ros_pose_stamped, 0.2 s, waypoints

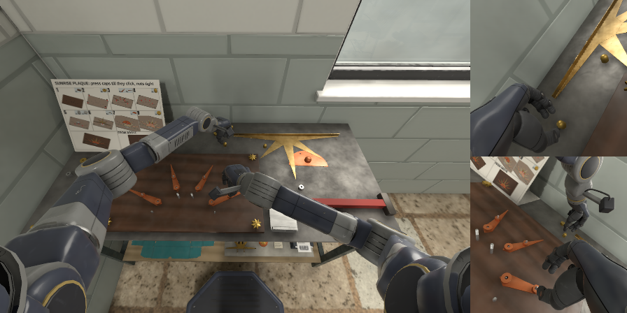R 422 22 90, 2 20 -98, 96 26 7, 29, tips 15 25 124, 23 69 125, 7 69 126, -10 40 66, -22 39 59. L 683 49 51, 4 -2 -100, -88 47 -4, 24, tips 15 -27 124, 24 -67 125, 6 -66 125, -10 -40 66, -21 -39 60. Base. Head 0 53. Camera 109 0 680, 60 0 -80, 0 -100 0
right_pose: {position: {x: 0.4221, y: 0.0223, z: 0.0897}, orientation: {x: -0.603, y: -0.791, z: -0.086, w: 0.053}}
right_gripper: {position: 0.0287}
right_thumb: {thumb_x: 0.0151, thumb_y: 0.0250, thumb_z: 0.1242}
right_index: {index_x: 0.0233, index_y: 0.0687, index_z: 0.1254}
right_middle: {middle_x: 0.0066, middle_y: 0.0688, middle_z: 0.1256}
right_ring: {ring_x: -0.0101, ring_y: 0.0401, ring_z: 0.0661}
right_little: {little_x: -0.0216, little_y: 0.0391, little_z: 0.0590}
left_pose: {position: {x: 0.6833, y: 0.0489, z: 0.0512}, orientation: {x: -0.513, y: 0.858, z: -0.018, w: 0.010}}
left_gripper: {position: 0.0243}
left_thumb: {thumb_x: 0.0150, thumb_y: -0.0271, thumb_z: 0.1240}
left_index: {index_x: 0.0236, index_y: -0.0665, index_z: 0.1252}
left_middle: {middle_x: 0.0061, middle_y: -0.0663, middle_z: 0.1249}
left_ring: {ring_x: -0.0099, ring_y: -0.0399, ring_z: 0.0664}
left_little: {little_x: -0.0209, little_y: -0.0389, little_z: 0.0597}
base: {forward: 0.0000, left: 0.0000, turn_left: 0.000}
head: {pan: 0.001, tilt: 0.920}

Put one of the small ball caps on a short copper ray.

right_pose: {position: {x: 0.4223, y: 0.0221, z: 0.0897}, orientation: {x: -0.603, y: -0.791, z: -0.086, w: 0.053}}
right_gripper: {position: 0.0291}
right_thumb: {thumb_x: 0.0153, thumb_y: 0.0251, thumb_z: 0.1243}
right_index: {index_x: 0.0233, index_y: 0.0681, index_z: 0.1254}
right_middle: {middle_x: 0.0066, middle_y: 0.0689, middle_z: 0.1257}
right_ring: {ring_x: -0.0102, ring_y: 0.0401, ring_z: 0.0662}
right_little: {little_x: -0.0214, little_y: 0.0391, little_z: 0.0591}
left_pose: {position: {x: 0.6844, y: 0.0479, z: 0.0306}, orientation: {x: -0.513, y: 0.859, z: -0.012, w: 0.009}}
left_gripper: {position: 0.0233}
left_thumb: {thumb_x: 0.0151, thumb_y: -0.0285, thumb_z: 0.1240}
left_index: {index_x: 0.0236, index_y: -0.0650, index_z: 0.1252}
left_middle: {middle_x: 0.0061, middle_y: -0.0653, middle_z: 0.1249}
left_ring: {ring_x: -0.0107, ring_y: -0.0400, ring_z: 0.0660}
left_little: {little_x: -0.0205, little_y: -0.0389, little_z: 0.0597}
